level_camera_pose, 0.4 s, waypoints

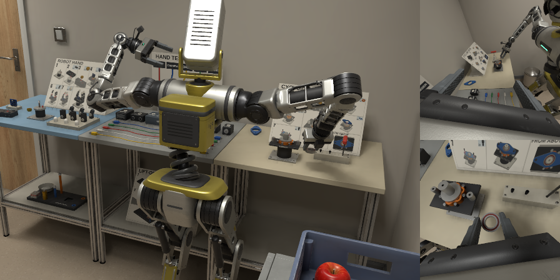R 444 619 1617, -4 75 66, 100 -1 7, 41. L -187 299 1843, 95 28 -16, -27 43 -86, 110. Base. Camera 704, 1 35 94, 100 -3 0
R611655654496575566600499507041 L453575711595528484473543414110 B500500500

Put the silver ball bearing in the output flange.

R594639670481576562595500530031
